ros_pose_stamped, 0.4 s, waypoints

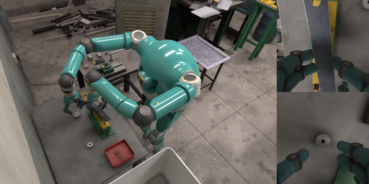R 570 -121 75, -1 -1 -100, -96 -28 1, 43, tips 0 -31 146, 12 30 146, -12 30 147. L 471 -8 143, 0 -1 -100, 100 -2 0, 22, tips 0 22 146, 12 -19 146, -12 -15 144. Base. Camera 699 645 1033, -41 -53 -74, -83 56 5
right_pose: {position: {x: 0.5696, y: -0.1206, z: 0.0747}, orientation: {x: 0.799, y: -0.602, z: -0.003, w: 0.006}}
right_gripper: {position: 0.0432}
right_thumb: {thumb_x: 0.0000, thumb_y: -0.0306, thumb_z: 0.1458}
right_index: {index_x: 0.0115, index_y: 0.0297, index_z: 0.1463}
right_middle: {middle_x: -0.0115, middle_y: 0.0298, middle_z: 0.1466}
left_pose: {position: {x: 0.4709, y: -0.0083, z: 0.1431}, orientation: {x: 0.713, y: 0.701, z: -0.002, w: 0.002}}
left_gripper: {position: 0.0219}
left_thumb: {thumb_x: 0.0000, thumb_y: 0.0218, thumb_z: 0.1459}
left_index: {index_x: 0.0115, index_y: -0.0192, index_z: 0.1459}
left_middle: {middle_x: -0.0115, middle_y: -0.0153, middle_z: 0.1444}
base: {forward: 0.0000, left: 0.0000, turn_left: 0.000}

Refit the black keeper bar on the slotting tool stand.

right_pose: {position: {x: 0.5682, y: -0.1223, z: 0.0637}, orientation: {x: 0.810, y: -0.587, z: -0.003, w: 0.007}}
right_gripper: {position: 0.0436}
right_thumb: {thumb_x: 0.0000, thumb_y: -0.0306, thumb_z: 0.1457}
right_index: {index_x: 0.0115, index_y: 0.0298, index_z: 0.1462}
right_middle: {middle_x: -0.0115, middle_y: 0.0303, middle_z: 0.1465}
left_pose: {position: {x: 0.4705, y: -0.0079, z: 0.1439}, orientation: {x: 0.714, y: 0.700, z: -0.001, w: 0.002}}
left_gripper: {position: 0.0070}
left_thumb: {thumb_x: 0.0000, thumb_y: -0.0154, thumb_z: 0.1256}
left_index: {index_x: 0.0115, index_y: 0.0092, index_z: 0.1327}
left_middle: {middle_x: -0.0115, middle_y: 0.0061, middle_z: 0.1343}
base: {forward: -0.0001, left: -0.0001, turn_left: 0.000}
